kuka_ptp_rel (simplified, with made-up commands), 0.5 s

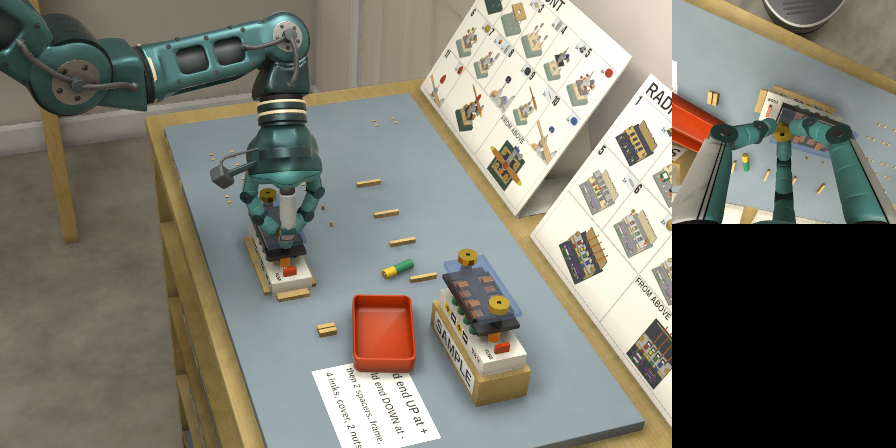R joints 14 34 56 -37 -104 -73, 507 -169 938, 0 1 -100, 58 81 1, 17, tips 0 -18 152, 14 8 151, -14 8 151. Torso joints 835. Base. Camera -173 -954 1737, 56 57 -61, 72 -69 2

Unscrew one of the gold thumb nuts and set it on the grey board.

PTP_REL {A1 1.75, A2 -13.83, A3 23.18, A4 9.47, A5 29.51, A6 -55.20}
GRIP(2.3)
SET_middle({middle_x -0.7, middle_y -1.2, middle_z 0.2})
